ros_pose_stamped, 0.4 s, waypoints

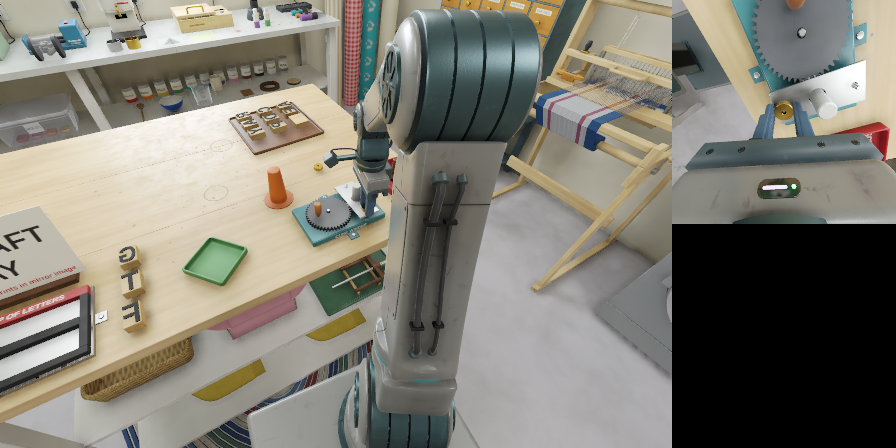R 454 -156 55, 0 0 -100, 99 -15 0, 26. Base. Head -23 47. Camera -18 119 568, 63 -26 -73, -38 -92 0
pose: {position: {x: 0.4539, y: -0.1560, z: 0.0550}, orientation: {x: 0.757, y: 0.653, z: -0.001, w: 0.001}}
gripper: {position: 0.0257}
base: {forward: 0.0000, left: 0.0000, turn_left: 0.000}
head: {pan: -0.394, tilt: 0.826}

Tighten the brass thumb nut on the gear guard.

pose: {position: {x: 0.4536, y: -0.1564, z: 0.0553}, orientation: {x: 0.892, y: 0.453, z: -0.001, w: 0.001}}
gripper: {position: 0.0000}
head: {pan: -0.393, tilt: 0.824}
